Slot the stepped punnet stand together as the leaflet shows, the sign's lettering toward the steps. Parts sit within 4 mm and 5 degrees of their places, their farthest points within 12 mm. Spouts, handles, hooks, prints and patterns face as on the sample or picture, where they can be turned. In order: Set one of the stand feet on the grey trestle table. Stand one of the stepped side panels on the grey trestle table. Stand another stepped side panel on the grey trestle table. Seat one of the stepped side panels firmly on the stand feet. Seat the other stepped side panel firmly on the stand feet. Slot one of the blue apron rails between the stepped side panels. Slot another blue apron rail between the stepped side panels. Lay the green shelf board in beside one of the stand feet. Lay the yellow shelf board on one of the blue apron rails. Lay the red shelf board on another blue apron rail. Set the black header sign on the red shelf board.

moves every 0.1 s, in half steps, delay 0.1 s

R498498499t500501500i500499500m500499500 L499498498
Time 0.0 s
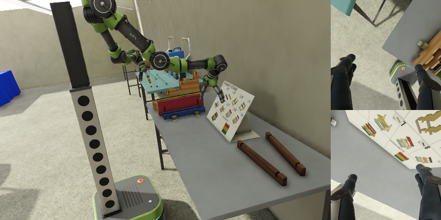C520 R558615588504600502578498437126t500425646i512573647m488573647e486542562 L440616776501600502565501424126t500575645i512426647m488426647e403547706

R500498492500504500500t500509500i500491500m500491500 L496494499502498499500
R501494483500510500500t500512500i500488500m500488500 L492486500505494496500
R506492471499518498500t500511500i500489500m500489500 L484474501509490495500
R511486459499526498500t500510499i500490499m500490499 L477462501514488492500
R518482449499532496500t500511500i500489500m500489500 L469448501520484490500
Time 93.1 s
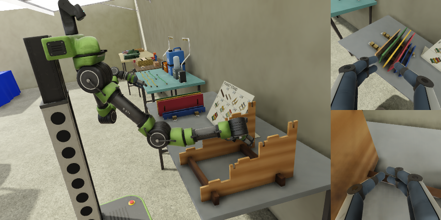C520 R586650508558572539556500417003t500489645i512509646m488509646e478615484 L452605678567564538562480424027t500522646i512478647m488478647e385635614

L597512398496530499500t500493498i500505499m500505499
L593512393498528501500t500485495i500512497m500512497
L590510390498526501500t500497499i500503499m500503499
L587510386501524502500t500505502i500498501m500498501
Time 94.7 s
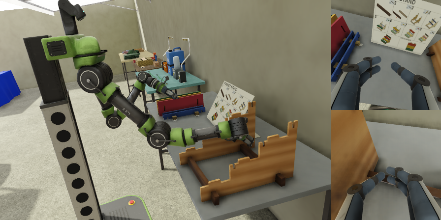C520 R586650508558572539556500417003t500489645i512509646m488509646e478615484 L507611602573566517529494404022t500520646i512481647m488481647e400634598

L566506372508504500500
L564506372506504498500
L562506371506504498500
L559506370504504499500
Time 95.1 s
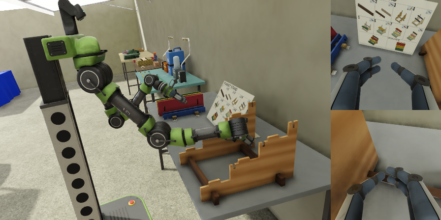C520 R587650508558572539556500417003t500489645i512509646m488509646e478615484 L518612581573566519527498404022t500520646i512481647m488481647e408632592

L559506368504504499500
L556506366
L554506365501502498500
L552506366501502498500
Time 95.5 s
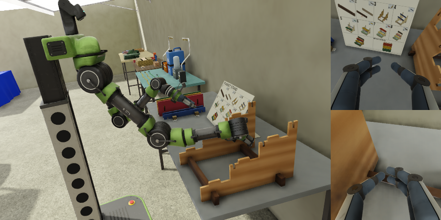C520 R587650508558572539556500417003t500489645i512509646m488509646e478615484 L530614556573565520525501403022t500520646i512481647m488481647e417627583

L550506366501504498500
L550506366
L552506367499504496500
L558510374498502494500
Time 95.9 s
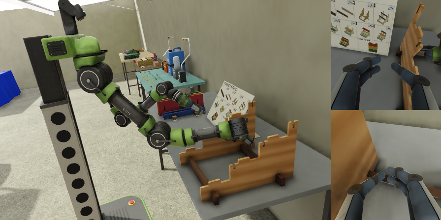C520 R587650508558572539556500417003t500489645i512509646m488509646e478615484 L539615533574564519524502403022t500520646i512481647m488481647e425621573

L562516387498502494500
L566526420
L566534455499502496500
L557534487
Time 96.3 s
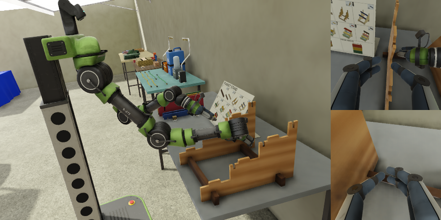C520 R587650508558572539556500417003t500489645i512509646m488509646e478615484 L550619518576562519524501403022t500520646i512481647m488481647e433613565

L543530504
L523518508
hold
hold
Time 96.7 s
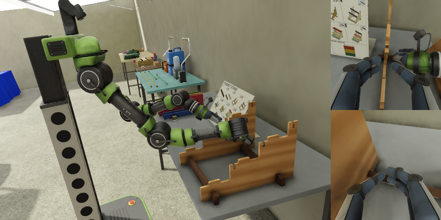C520 R587650508558572539556500417003t500489645i512509646m488509646e478615484 L556623518576562518523500403022t500520646i512481647m488481647e435611565

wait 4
L499498502
hold
hold
R498510501t500504500i500495500m500496500 L506504505
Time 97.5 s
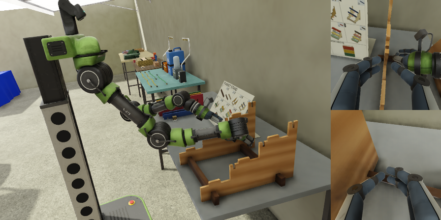C520 R587650508558571539556500417003t500489645i512509646m488509646e478615484 L556623518576562518523500403022t500520646i512481647m488481647e435611565

R500522500 L514510506
R502536501t500504500m500495500 L523516508
R505542503t500502499i500498499m500498499 L528520508
R507540504t500511495i500491496m500491496 L526518509
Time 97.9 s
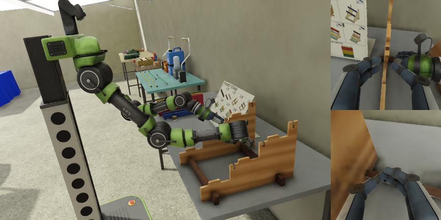C520 R587655508558571539556500417000t500493645i512505646m488505646e479614484 L559626519576562518523500403022t500520646i512481647m488481647e437609565

R506532505t500521488i500483491m500483491 L521516506
R502524506t500523486i500481490m500483491 L512510505
Rt500515492i500487494m500489496
Rt500507496i500493497m500495499
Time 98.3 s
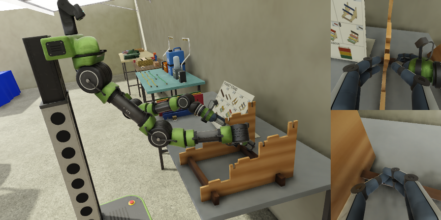C520 R589657507559571539555500417000t500498642i512501645m488501642e480613484 L562628519576562518523500403022t500520646i512481647m488481647e439608565

Rt500501499i500499499m500500502
Rt500497501i500502500m500504503
Rt500498501i500502501
Rt500498501
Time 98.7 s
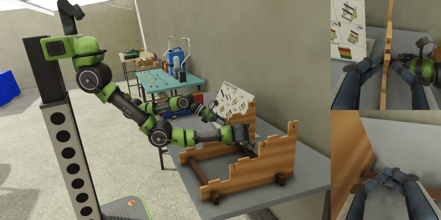C520 R589657508559571539556500417000t500494644i512504646m488502642e480613484 L562628520576562518523500403022t500520646i512481647m488481647e439608565

hold
Rt500499500m500504504 L502500499
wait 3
Ri500499500
hold
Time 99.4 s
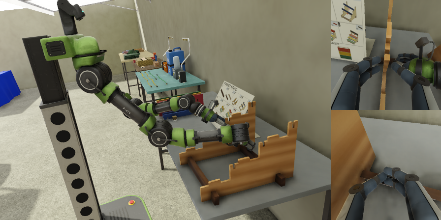C520 R589657508559571539556500417000t500494644i512503646m488501642e480613484 L562628519576562518523500403022t500520646i512481647m488481647e440607565

hold
Rt500499500i500499499 Lt500495500i500505500m500505500
hold
Rm500505504 Lt500495500i500505500m500505500
Lt500495500i500505500m500505500
Lt500495500i500505500m500505500
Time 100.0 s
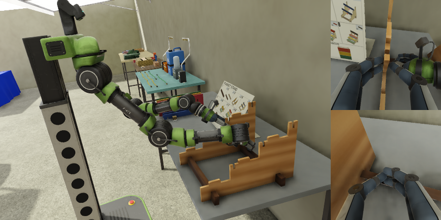C520 R589657508559571539556500417000t500493643i512503646m488501642e480613484 L562628519576562518523500403011t500514646i512486647m488486647e440607565

Lt500495500i500505500m500505500
Lt500495500i500501500m500501500
L501500502t500494497i500505498m500505498
Lt500483490i500514493m500514493
Lt500474483i500523488m500523488
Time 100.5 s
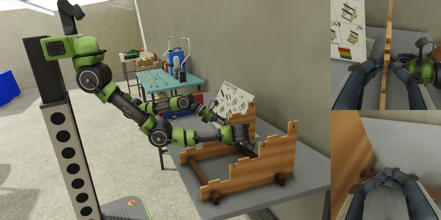C520 R589657508559571539556500417000t500493643i512503645m488501642e480613484 L562628519576562518523500403005t500511646i512489647m488489647e440607565

Lt500472482i500524487m500524487
Lt500473483i500523488m500523488
Lt500474484
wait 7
L498498501
hold
hold
L492490494503500497500
L486482489506500492500
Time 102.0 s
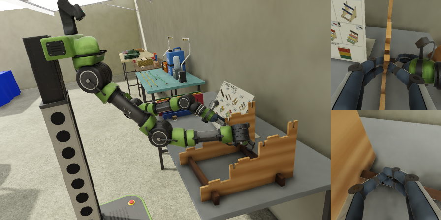C520 R589657508559571539556500417000t500493643i512503645m488501642e480613484 L563628520576562519523501403003t500509644i512490646m488490646e440607565

L482478495501500489500
L478478502497500489500
L484486503498500492500
Rm500504504 L493492496503500497500
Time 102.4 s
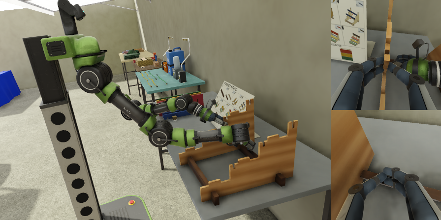C520 R589657508559571539556500417000t500493643i512503645m488502642e480613484 L560625519580557519524500403003t500509644i512490646m488490646e436610565

L499498496
L499500498501500502500
L499500502
hold
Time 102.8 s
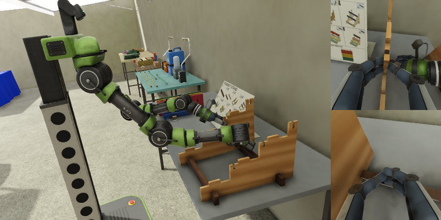C520 R589657508559571539556500417000t500493643i512503645m488501642e480613484 L560625519579557520524501403003t500509644i512490646m488490646e437610565

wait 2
L502504501499502502500
L505510503497500505500
L509514503498500507500
L509516503498500507500
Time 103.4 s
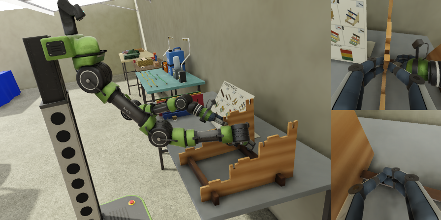C520 R589657508559571539556500417000t500493643i512503645m488502642e480613484 L561626519579559519524500403003t500509644i512490646m488490646e438609565

L511516503498500507500
L509516503
Rt500501500 L507510502499500504500
L503506503
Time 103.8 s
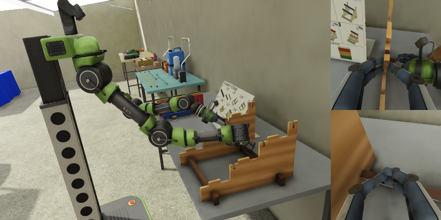C520 R589657508559571539556499417000t500493643i512503645m488502642e480613484 L563628519576562519524500403002t500509644i512490646m488490646e440607565

hold
hold
R497510503 L501502502
R496500501500500500500t500496501i500503501m500507504 L499498502
R494486495t500490501i500510501m500513504
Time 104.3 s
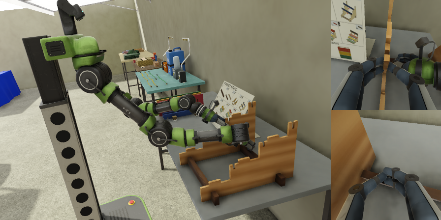C520 R589657508559571539556500417000t500494644i512503646m488502643e480613484 L563628519576562519524501403002t500509644i512490646m488490646e440607565

R490472486t500486502i500514501m500517504
R479460473t500489501m500517503
R469456459 L496498501
R459460447t500498500m500503500
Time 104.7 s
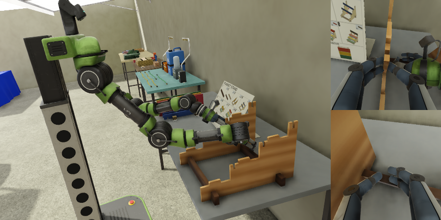C520 R587653505559571539556499417019t500481645i512515647m488518647e478615482 L563628519576562519524501403002t500509644i512490646m488490646e440607565

R451464440i500502500 L496498501
R442462432499500496500t500501500
R431460424498502494500m500499500 Lt500475485i500524488m500524488
R422454419497506489500
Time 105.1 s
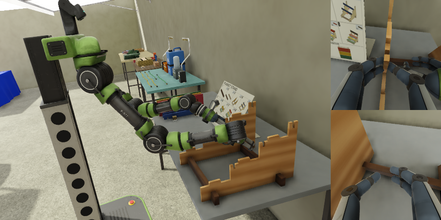C520 R579647495560570539555499417021t500480645i512518647m488519647e471619479 L563628519576562519524501403002t500509644i512490646m488490646e440607565

R412452416495510485500m500499500
R404450416497516482500
R400450417498520480500
R400452417502524479500
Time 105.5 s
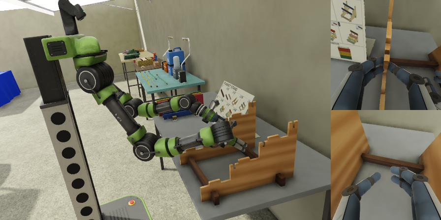C520 R565639480568566533549493413020t500480645i512518647m488518646e457627477 L563628519576562519524501403002t500509644i512490646m488490646e440607565

R401456419504528480500
R404464418509530483500
R406470417512530484500
R414482415516528485500
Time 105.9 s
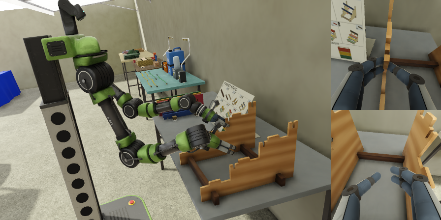C520 R548632464580556522532491406020t500480645i512518647m488518646e441633478 L563628519576562519524501403002t500509644i512490646m488490646e440607565

R419492411518524484500
R427500409518516484500
R433506409516508483500
R445520420511500482500
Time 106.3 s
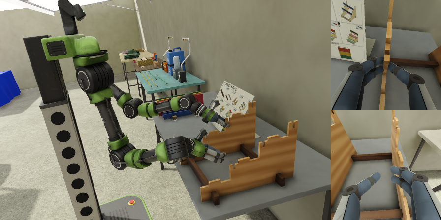C520 R536631449587546518521499402020t500480645i512518647m488518646e433634479 L563628519576562519524501403002t500509644i512490646m488490646e440607565

R458536435507496481500
R475554457
R487564477500498492500
R494562493
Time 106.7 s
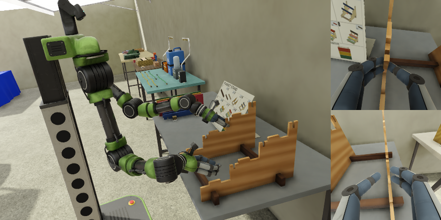C520 R531638441590538522523500403020t500480645i512518647m488518646e431634477 L563628519576562519524501403002t500509644i512490646m488490646e440607565

R496550501
R496530501500500500500
hold
hold
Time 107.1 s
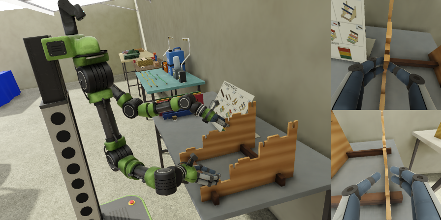C520 R530645440590537522523500403020t500480645i512518647m488518646e430635478 L563628519576562519524501403002t500509644i512490646m488490646e440607565

hold
hold
R501510502
R501522504
R503534503
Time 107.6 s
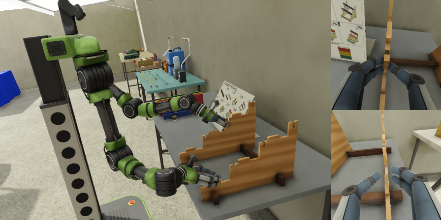C520 R530646440590537522523500403020t500480645i512518647m488518646e430635478 L563628519576562519524501403002t500509644i512490646m488490646e440607565

R503538503
R503536503
R501530504
R499518504
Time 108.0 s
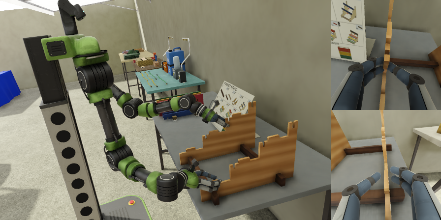C520 R531652441590537522523500403020t500480645i512518647m488518646e430635478 L563628519576562519524501403002t500509644i512490646m488490646e440607565

hold
R498502501
hold
R498498501
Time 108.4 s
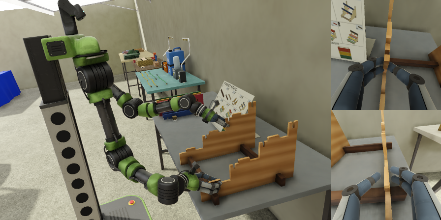C520 R532654441590537522523500403020t500480645i512518647m488518646e430635479 L563628519576562519524501403002t500509644i512490646m488490646e440607565

hold
Rt500504500i500495500m500495500
Lt500475486i500524487m500524487
Rt500504500i500495500m500495500
Rt500505500i500495500m500495500
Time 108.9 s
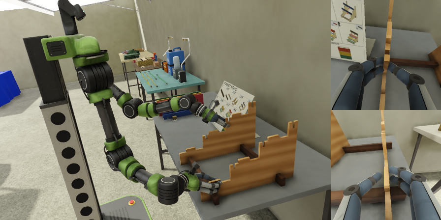C520 R532654441590537522523500403013t500484645i512514647m488514647e430635479 L563628519576562519524501403003t500509644i512490646m488490646e440607565

Ri500495500m500495500
Rt500505500i500499500m500499500
Rt500505500m500501499
Rt500502500
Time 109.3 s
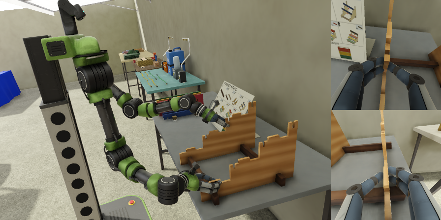C520 R531654441590537522523500403007t500489646i512513647m488513647e430635479 L563628519576562519524501403003t500510644i512490646m488490646e440607565

Rt500509495i500489496m500489496
Rt500519489i500479491m500479492
Rt500527482i500473486m500473487
Rt500526483m500476488
hold
Ri500476487
R496498501500500500500t500526484
hold
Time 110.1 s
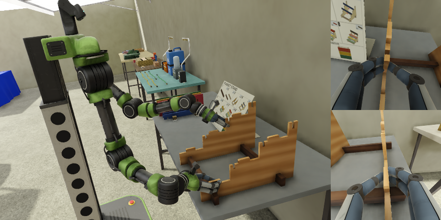C520 R532654441590538521523500403002t500491644i512511646m488510646e430635479 L563628519576562519524501403003t500510644i512490646m488490646e440607565

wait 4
L497498503498500501500
L497498505498500499500
R496498499
hold
hold
